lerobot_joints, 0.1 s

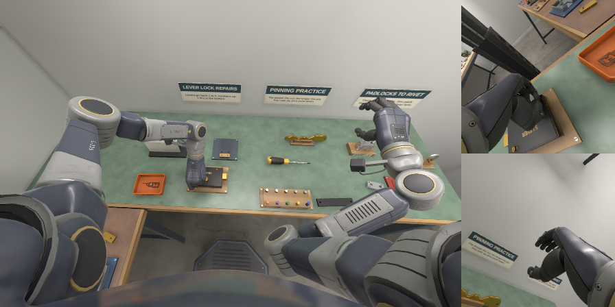R joints -38 18 89 123 50 -66 -53, 480 -359 354, 77 -4 -64, 64 -3 77, 50, tips 15 14 124, 21 79 126, 4 79 125, -12 80 122, -28 82 109. L joints 20 74 -128 59 -61 79 31, 389 169 35, 0 0 -100, 100 -1 0, 0, tips 17 -36 106, 19 -55 109, 7 -45 63, -10 -42 56, -22 -42 51. Torso joints 772. Base. Head 3 58. Camera 103 3 739, 53 3 -85, 5 -100 0
{"right_j1.pos": -37.7, "right_j2.pos": 17.6, "right_j3.pos": 89.3, "right_j4.pos": 123.5, "right_j5.pos": 49.6, "right_j6.pos": -66.4, "right_j7.pos": -53.3, "right_grip.pos": 52, "right_thumb_x.pos": 14.5, "right_thumb_y.pos": 14.2, "right_thumb_z.pos": 124.5, "right_index_x.pos": 21.0, "right_index_y.pos": 79.3, "right_index_z.pos": 125.7, "right_middle_x.pos": 4.1, "right_middle_y.pos": 79.5, "right_middle_z.pos": 125.2, "right_ring_x.pos": -12.4, "right_ring_y.pos": 80.1, "right_ring_z.pos": 121.7, "right_little_x.pos": -27.5, "right_little_y.pos": 81.8, "right_little_z.pos": 109.4, "left_j1.pos": 19.9, "left_j2.pos": 73.6, "left_j3.pos": -127.9, "left_j4.pos": 59.2, "left_j5.pos": -60.9, "left_j6.pos": 79.4, "left_j7.pos": 31.4, "left_grip.pos": 0, "left_thumb_x.pos": 17.4, "left_thumb_y.pos": -36.5, "left_thumb_z.pos": 106.3, "left_index_x.pos": 18.6, "left_index_y.pos": -55.3, "left_index_z.pos": 108.6, "left_middle_x.pos": 6.6, "left_middle_y.pos": -44.9, "left_middle_z.pos": 63.1, "left_ring_x.pos": -10.5, "left_ring_y.pos": -42.0, "left_ring_z.pos": 56.5, "left_little_x.pos": -21.9, "left_little_y.pos": -41.6, "left_little_z.pos": 51.5, "t1.pos": 772.4, "forward.pos": 0.0, "left.pos": 0.0, "turn_left.pos": 0.0, "pan.pos": 3.1, "tilt.pos": 58.0}

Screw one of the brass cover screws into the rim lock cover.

{"right_j1.pos": -38.5, "right_j2.pos": 17.3, "right_j3.pos": 90.0, "right_j4.pos": 123.4, "right_j5.pos": 49.8, "right_j6.pos": -66.1, "right_j7.pos": -53.4, "right_grip.pos": 52, "right_thumb_x.pos": 14.6, "right_thumb_y.pos": 13.8, "right_thumb_z.pos": 124.5, "right_index_x.pos": 21.0, "right_index_y.pos": 79.5, "right_index_z.pos": 125.7, "right_middle_x.pos": 4.0, "right_middle_y.pos": 79.0, "right_middle_z.pos": 125.4, "right_ring_x.pos": -12.4, "right_ring_y.pos": 79.9, "right_ring_z.pos": 121.7, "right_little_x.pos": -27.4, "right_little_y.pos": 82.2, "right_little_z.pos": 108.7, "left_j1.pos": 14.1, "left_j2.pos": 73.2, "left_j3.pos": -127.9, "left_j4.pos": 62.5, "left_j5.pos": -74.0, "left_j6.pos": 83.3, "left_j7.pos": 18.7, "left_grip.pos": 0, "left_thumb_x.pos": 17.4, "left_thumb_y.pos": -37.5, "left_thumb_z.pos": 106.3, "left_index_x.pos": 18.5, "left_index_y.pos": -54.3, "left_index_z.pos": 108.6, "left_middle_x.pos": 6.6, "left_middle_y.pos": -44.6, "left_middle_z.pos": 63.2, "left_ring_x.pos": -10.7, "left_ring_y.pos": -42.2, "left_ring_z.pos": 56.2, "left_little_x.pos": -21.4, "left_little_y.pos": -41.0, "left_little_z.pos": 52.1, "t1.pos": 773.7, "forward.pos": 0.0, "left.pos": 0.0, "turn_left.pos": 0.0, "pan.pos": 3.2, "tilt.pos": 58.0}
